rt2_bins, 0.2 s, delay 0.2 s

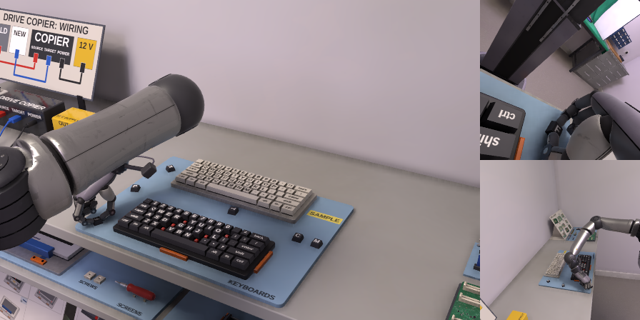R 389 28 9, 0 1 -100, -88 47 1, 5, tips 15 25 90, 15 50 92, 5 36 60, -8 34 53. Base. Camera -289 -711 671, 75 45 -48, 50 -87 -2

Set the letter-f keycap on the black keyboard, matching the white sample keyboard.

0 129 122 136 128 128 159 255 128 128 128 128 128 128 128 128 127 128 128 127 128 128 128
